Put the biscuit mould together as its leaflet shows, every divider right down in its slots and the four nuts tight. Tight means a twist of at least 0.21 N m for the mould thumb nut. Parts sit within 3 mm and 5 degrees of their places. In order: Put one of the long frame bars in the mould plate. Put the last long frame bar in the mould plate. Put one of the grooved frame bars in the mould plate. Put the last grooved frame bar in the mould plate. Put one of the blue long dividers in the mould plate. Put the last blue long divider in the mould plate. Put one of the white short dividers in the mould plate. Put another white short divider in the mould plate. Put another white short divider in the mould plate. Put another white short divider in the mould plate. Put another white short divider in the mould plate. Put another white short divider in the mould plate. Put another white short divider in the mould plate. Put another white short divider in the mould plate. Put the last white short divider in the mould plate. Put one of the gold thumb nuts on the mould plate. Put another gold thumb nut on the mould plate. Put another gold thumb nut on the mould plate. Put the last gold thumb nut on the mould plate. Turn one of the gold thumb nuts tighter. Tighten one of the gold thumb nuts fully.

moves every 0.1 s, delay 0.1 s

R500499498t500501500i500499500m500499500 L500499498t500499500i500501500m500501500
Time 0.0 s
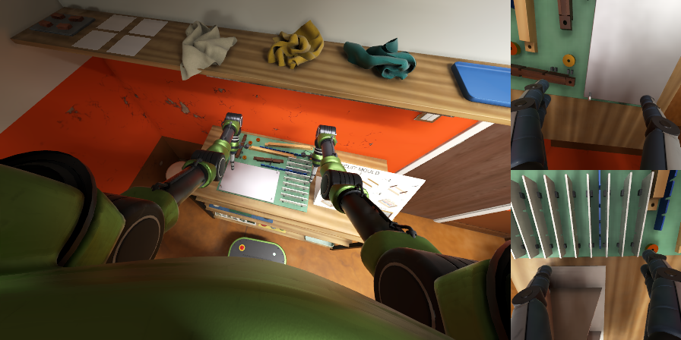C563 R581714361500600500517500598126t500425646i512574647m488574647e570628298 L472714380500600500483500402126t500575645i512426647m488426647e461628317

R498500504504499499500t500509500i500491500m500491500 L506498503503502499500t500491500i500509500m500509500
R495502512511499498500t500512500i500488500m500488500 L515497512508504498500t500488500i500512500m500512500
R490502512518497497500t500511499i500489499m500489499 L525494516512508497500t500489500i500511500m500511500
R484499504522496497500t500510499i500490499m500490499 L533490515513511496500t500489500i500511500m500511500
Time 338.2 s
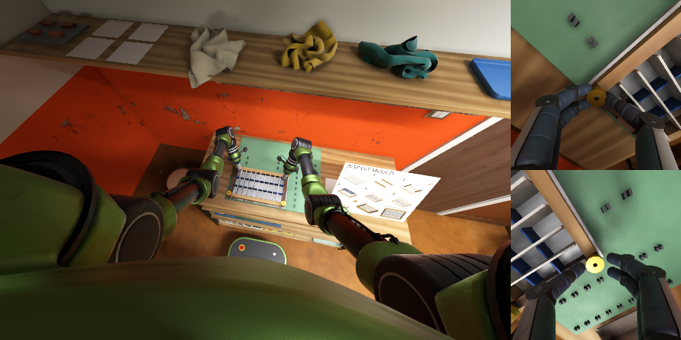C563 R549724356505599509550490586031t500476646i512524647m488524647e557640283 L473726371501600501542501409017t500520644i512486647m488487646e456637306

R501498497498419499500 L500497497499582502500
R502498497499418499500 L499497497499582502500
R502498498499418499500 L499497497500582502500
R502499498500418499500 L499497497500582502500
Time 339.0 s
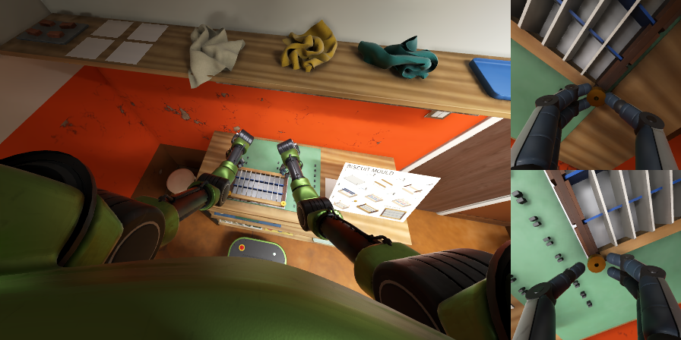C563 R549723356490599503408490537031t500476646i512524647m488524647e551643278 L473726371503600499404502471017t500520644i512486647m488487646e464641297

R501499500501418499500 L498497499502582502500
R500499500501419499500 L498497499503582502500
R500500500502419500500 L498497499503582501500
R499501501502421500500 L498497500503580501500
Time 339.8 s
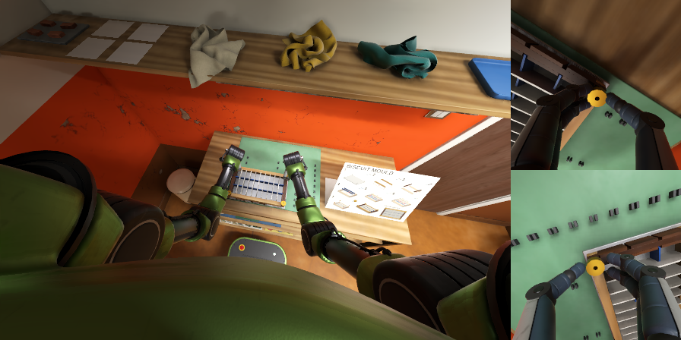C563 R549725357498599490472489404031t500476646i512524647m488524647e555650261 L473726371501600497481503598017t500521645i512487647m488488646e455652273

hold
R500500500501495500500
hold
hold
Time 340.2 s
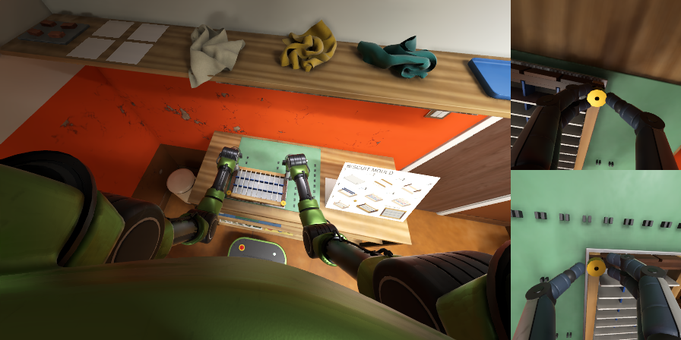C563 R548725357500600492498492400031t500476646i512524647m488524647e556651260 L473726371500600499508501600017t500521645i512487647m488488646e454653271

hold
L500499499500500500500
hold
hold
hold
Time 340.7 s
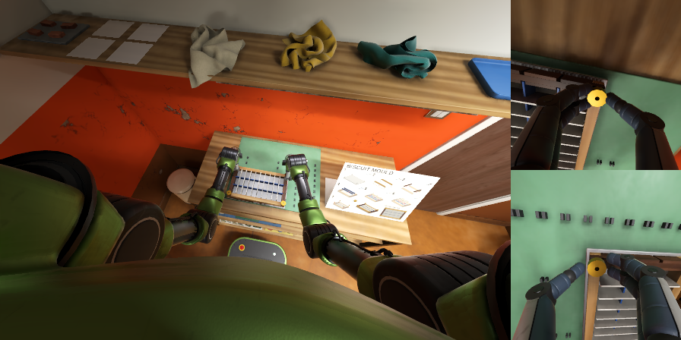C563 R549725357500600492499492400031t500476646i512524647m488524647e556651260 L473726371500600498508502600017t500521645i512487647m488488646e454653271

R500499499500501500500t500501500i500499500m500498500 Li500511496
R500498499500503500500t500506500i500494500m500494500 L499497501501497500500t500494498i500505498m500505498
R500498499500509500500 L499496502502492500500t500501500i500499500m500499500
R500498498500526500500t500506500i500494500m500494500 L498494502501476500500t500502500i500499500m500498500
R501499498500544500500t500501500i500494500m500499500 L498493501501460500500t500503500i500498500m500498500
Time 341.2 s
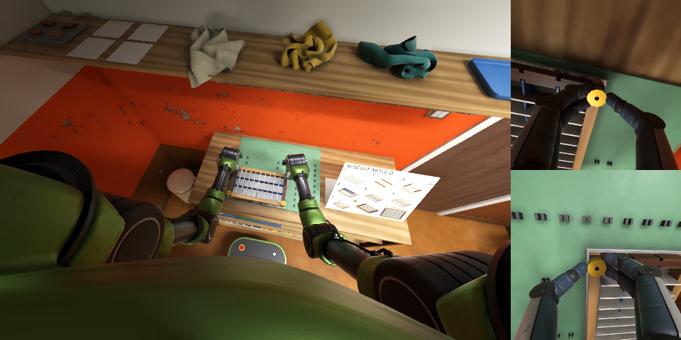C563 R549725357500600491494491401022t500480646i512519647m488520647e556651260 L473726372500600499504501600020t500522645i512485647m488486647e454653271

R501499498500561500500i500494499m500499499 L499493501500444500500t500504500i500497499m500498499
R502499498500572500500i500494500 L500494500501434501500t500504500i500491499m500493499
R502499499501578500500t500508498i500498499m500495499 L500495500501428501500t500502500m500492499
R502499499501581499500t500514495i500495498m500491498 L499496500501425502500t500499500i500495500m500493500
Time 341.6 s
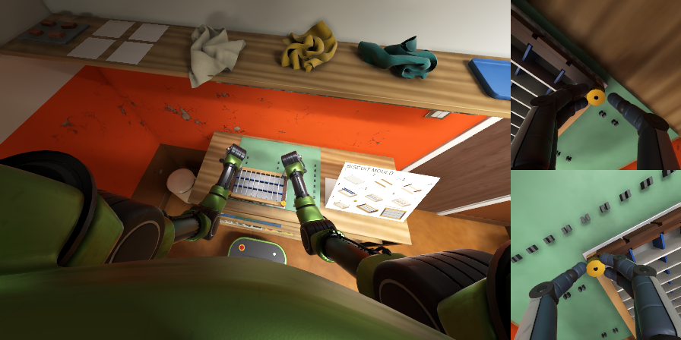C563 R549725357494599492438490422021t500479646i512514647m488518647e554650263 L473724371502600499450502587029t500526645i512479646m488480646e456652274

R502499499501582499500t500519493i500491496m500488496 L499497500500423502500m500497500
R501499499500582499500t500517493i500489495m500487495 L499498499500423502500
R500499498500582499500m500486495 L499498499499423501500
R500498498499582499500 L500498498499423501500t500500501
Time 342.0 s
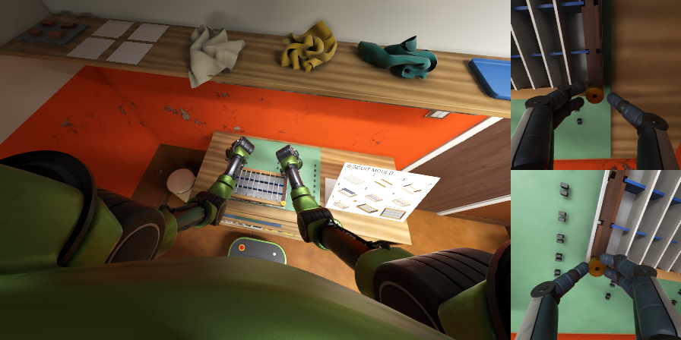C563 R549725356490599500401490497017t500482645i512514646m488518647e552646272 L473724372501600500403501524032t500525645i512476646m488476646e461648286

R500498498499582499500 L499498498499423500500
R500498499499581499500t500515494 L500498497500424499500
R500498499499581500500 L500498496502424496500
R500498499499582500500 L500498496505424494500
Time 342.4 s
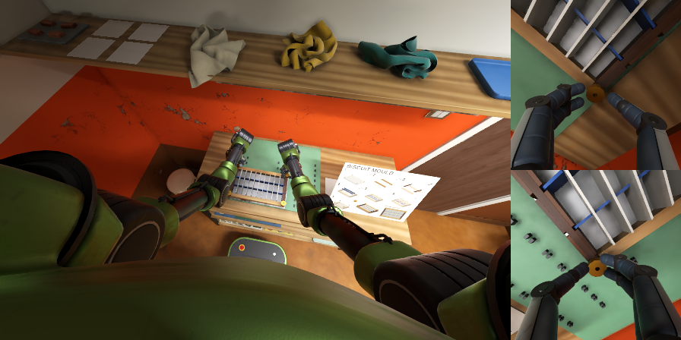C563 R549725356494600508432490573017t500482645i512515646m488518647e551640282 L473724372502600503415503447032t500525646i512476646m488476646e464641299

R500498499499582501500 L500498496505424494500
R501498499499582501500 L501498496503424495500
R501498499500582501500 L501499497498424497500
R501498499500582501500 L501498498493423497500
